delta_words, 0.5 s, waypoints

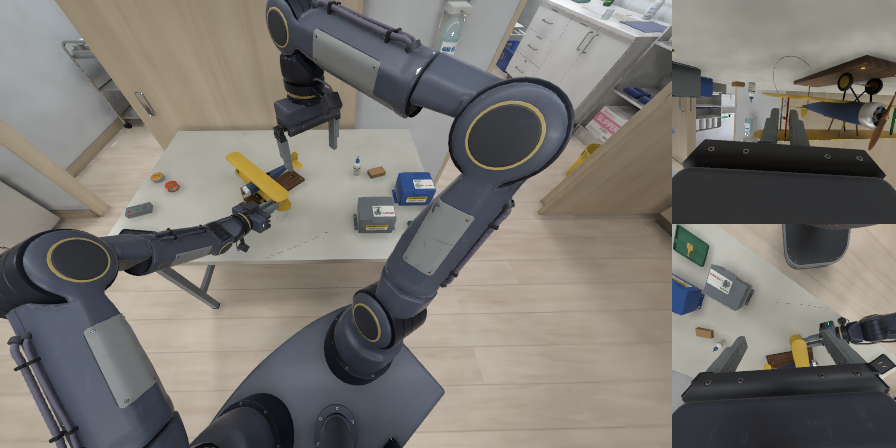R -54 318 422, 0 100 0, -78 0 -63, 110. L -213 584 499, 46 35 82, -87 0 49, 14. Camera 673, 0 81 58, 100 0 0

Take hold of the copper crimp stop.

R right 0 L left 1 down 2 away 2 open 1
